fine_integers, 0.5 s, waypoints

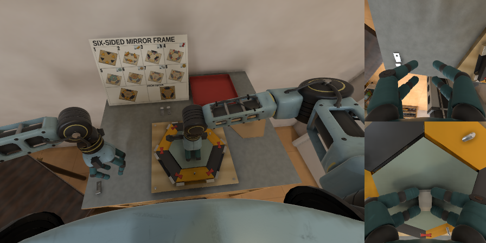R 335 -60 28, 0 -1 -100, 100 1 0, 17, tips 18 -17 107, 19 16 107, -19 17 108, -19 -16 108. L 260 223 80, -27 -6 -96, 23 -97 0, 27, tips 19 22 131, 19 -21 131, -19 -21 131, -19 22 131. Base. Head -5 58. Camera 122 -5 587, 53 -5 -85, -9 -100 0
33462,-5963,2762,22064,22276,-36,1684,1849,-1676,10723,1857,1628,10732,-1857,1673,10769,-1857,-1587,10767,26024,22334,8033,30582,3540,-4259,2685,1863,2174,13109,1857,-2132,13123,-1857,-2135,13107,-1857,2169,13105,0,0,0,-882,10118

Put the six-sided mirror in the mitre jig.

33503,-5870,1394,22106,22163,-56,200,1849,-1262,10503,1857,914,10309,-1857,676,10144,-1857,-683,10167,26023,22351,8027,30590,3425,-4323,2686,1863,2180,13106,1857,-2140,13118,-1857,-2115,13101,-1857,2179,13100,6,1,-3,-880,10118
